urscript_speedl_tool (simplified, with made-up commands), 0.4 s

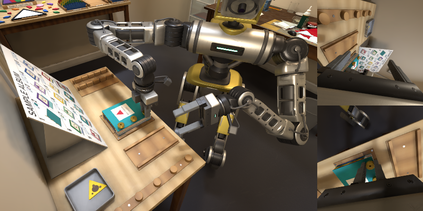R -32 530 503, 1 100 0, 50 0 -86, 23. L 84 440 374, -91 29 -28, -24 -95 -19, 110. Base. Camera 582, 3 70 71, 100 -4 0

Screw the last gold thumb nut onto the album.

right: speedl(in_tool([0.000, 0.001, 0.000, -0.01, 0.00, 2.18]), a=5)
right: rq_move(255)
left: speedl(in_tool([0.000, 0.000, 0.000, 0.00, 0.00, 0.00]), a=5)
left: rq_move(1)
set_base([0.000, 0.000, 0.000])
